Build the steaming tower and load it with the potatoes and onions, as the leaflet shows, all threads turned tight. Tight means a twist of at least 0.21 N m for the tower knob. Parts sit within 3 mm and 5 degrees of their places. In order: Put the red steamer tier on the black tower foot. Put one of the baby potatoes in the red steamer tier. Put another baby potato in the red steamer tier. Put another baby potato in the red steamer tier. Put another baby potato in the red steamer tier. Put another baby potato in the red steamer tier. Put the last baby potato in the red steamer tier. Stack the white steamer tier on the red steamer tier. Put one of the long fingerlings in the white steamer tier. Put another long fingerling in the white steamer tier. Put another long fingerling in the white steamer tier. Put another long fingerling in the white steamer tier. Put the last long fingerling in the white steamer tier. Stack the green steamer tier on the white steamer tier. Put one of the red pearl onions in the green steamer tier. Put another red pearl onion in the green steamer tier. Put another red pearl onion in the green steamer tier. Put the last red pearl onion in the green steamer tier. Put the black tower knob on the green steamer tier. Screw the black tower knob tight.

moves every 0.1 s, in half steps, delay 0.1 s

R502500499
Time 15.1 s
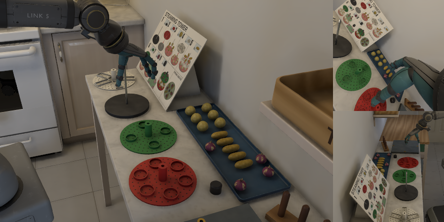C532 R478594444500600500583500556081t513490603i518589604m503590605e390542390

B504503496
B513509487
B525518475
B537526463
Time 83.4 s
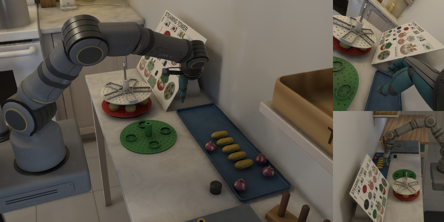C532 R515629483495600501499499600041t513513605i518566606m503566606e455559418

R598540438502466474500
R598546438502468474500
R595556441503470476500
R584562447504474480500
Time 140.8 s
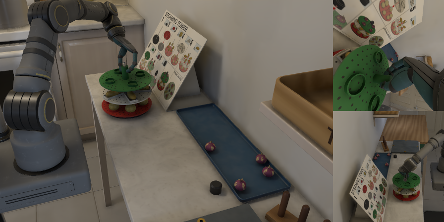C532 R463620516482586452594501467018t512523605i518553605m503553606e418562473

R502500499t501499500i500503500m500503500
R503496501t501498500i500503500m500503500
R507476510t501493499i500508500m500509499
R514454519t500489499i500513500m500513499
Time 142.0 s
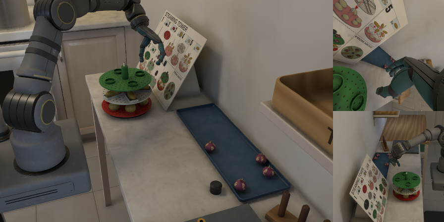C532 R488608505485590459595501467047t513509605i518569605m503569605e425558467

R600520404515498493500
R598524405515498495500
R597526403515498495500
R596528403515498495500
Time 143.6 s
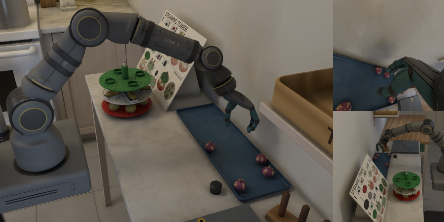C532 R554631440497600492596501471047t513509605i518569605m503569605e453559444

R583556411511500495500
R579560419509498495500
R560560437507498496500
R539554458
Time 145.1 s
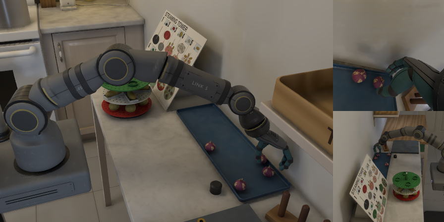C532 R571646421500600500596500472047t513509605i518569605m503569605e470578430

hold
R498516501t500504500i500497500m500497500
R498532501t500506500i500495500m500495500
R498542501
R500536500t500505500i500495500m500495500
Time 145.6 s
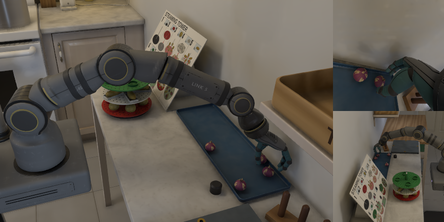C532 R571649421500600500596500472043t513512605i518567606m503567605e471578430

R500524500t500504500i500495500m500495500
Rt500504500i500494500m500495500
Rt500504500i500494500m500495500
Rt500505500i500494500m500495500
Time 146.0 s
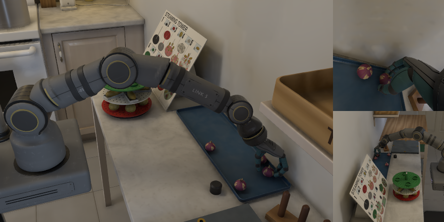C532 R571654421500600500596500472031t513517605i518560606m503561605e471580430

Rt500502500i500499500m500495500
R499498498t499500500m500495500
R499494498t500504499i500496499m500499500
R500488500t500508498i500494498
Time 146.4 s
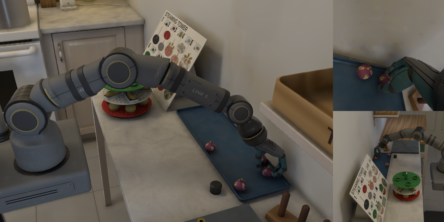C532 R571653421500600500596500472027t513518605i518558606m503557606e471580430

R497470503t500507498i500495499
R489452512t500507499m501499499
R468436533m501498499
R443430560t501506499
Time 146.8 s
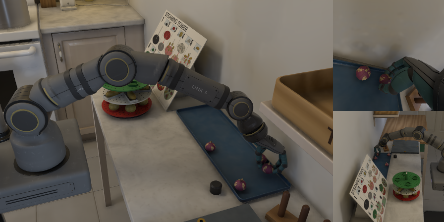C532 R571649422500600500596500472026t512519604i518557605m503558606e470578430

R424432580
R415440589
R411448592t501507499i499495499
R408454596m500497499
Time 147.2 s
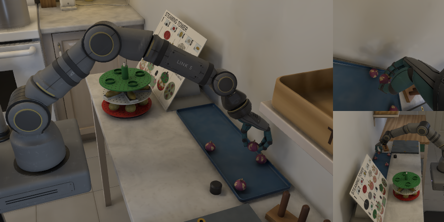C532 R560638433500600500596500472026t513519604i518557605m504557606e460564438

R408458596
R408460596i500495499
R408462596
R406462596
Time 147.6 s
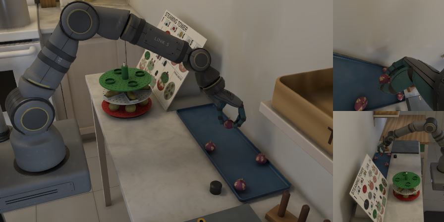C532 R544630450500600500596500472026t513519605i517557606m504557605e446555445

R406464596
R409466597
R409468597
R409470597
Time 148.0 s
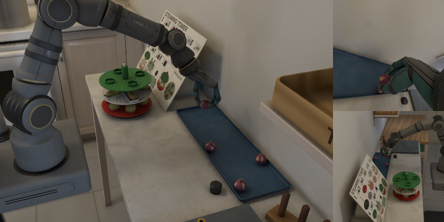C532 R528624467500600500596500472026t513519605i518557606m504557605e433549446

R406470596
R406472596
R407474598
R407476598
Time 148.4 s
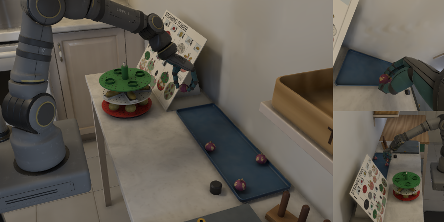C532 R512619484500600500596500472026t513519605i518557606m504557605e425547446

R407478598
R407480598
R407484598
R407488598
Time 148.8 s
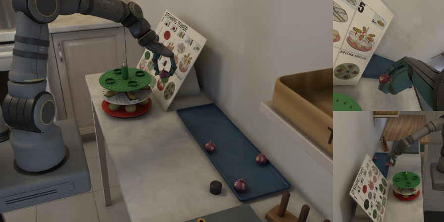C532 R495615502500600500596500472026t513519605i518557606m504557605e421547448

R410500595t502507499
R417514589
R440536563
R467550535
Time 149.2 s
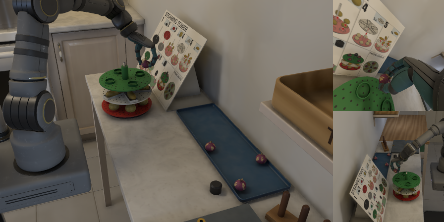C532 R480614519500600500596500472026t514519605i518557606m504557605e419549455

R489548512
R499536503
R501520497
hold
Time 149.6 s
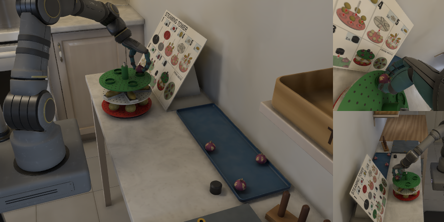C532 R475622524500600500596500472026t514519605i518557606m504557605e418552460

hold
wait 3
R503498497
hold
hold
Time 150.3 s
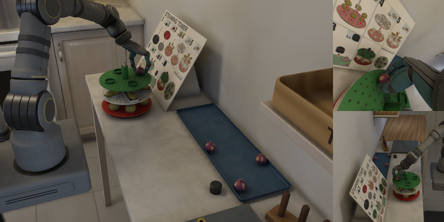C532 R475624523500600500596500472026t514519605i518557606m504557605e418552460

R503500497t500504500i500497500m500499500
Rt500499500i500499500m500499500
Ri500501500m500501500
R501496497t500498500i500502500m500502500
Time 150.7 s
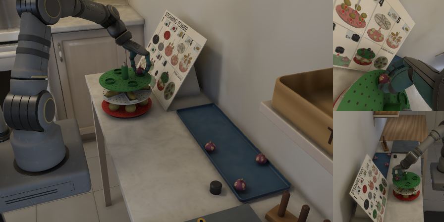C532 R475624523500600500596500472027t514518605i518557606m504557606e418552460

R505474494t500498500i500503500m500503500
R515452487502502499500t500497500i500503500m500504500
R541446462502504499500t500493500i500509500m500509500
R570458434504506499500t499493500i500510500m500509500
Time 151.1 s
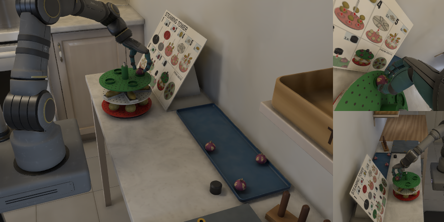C532 R476620522500600500596500472032t514516605i518560606m504560606e418551459

R590480413504508499500t499495500
R601496406506510498500i500504499
R601508406508512498500
R602512405508512498500
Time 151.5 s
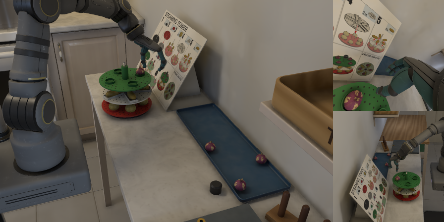C532 R489615510501600503595500468047t513509605i518569606m504568606e421548452

R601516406508512498500
R600518404507514496500
R600522404507514496500
R599524406507514496500
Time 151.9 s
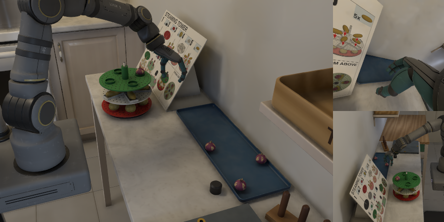C532 R507618494502600507592501461048t513509605i518569605m504569606e425547448

R599524406507514496500
R599526406509514495500
R599526406509514495500
R599528406509514495500
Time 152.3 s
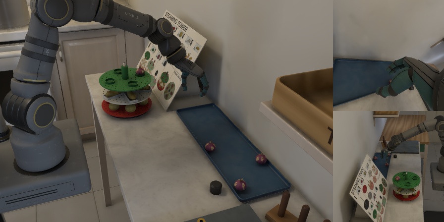C532 R524622478505599511588500453048t513509605i518569605m504569606e431549449

R597530409506514494500
R597532407506514494500
R597536407506514494500
R597538407506514494500
